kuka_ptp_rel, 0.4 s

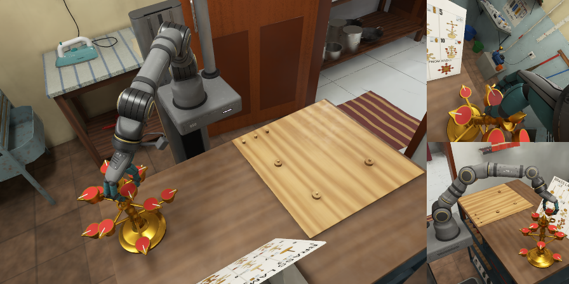R joints 13 37 -29 61 -5 55 39, 534 -334 282, -1 0 -100, 36 -93 0, 35, tips 12 15 105, 18 62 105, 3 63 105. Torso joints 591. Base. Camera 1012 -267 830, -66 24 -71, 44 89 -12

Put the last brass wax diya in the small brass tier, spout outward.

PTP_REL {A1 1.92, A2 2.10, A3 0.27, A4 -2.85, A5 0.97, A6 0.50, A7 -0.77}
GRIP(20.5)
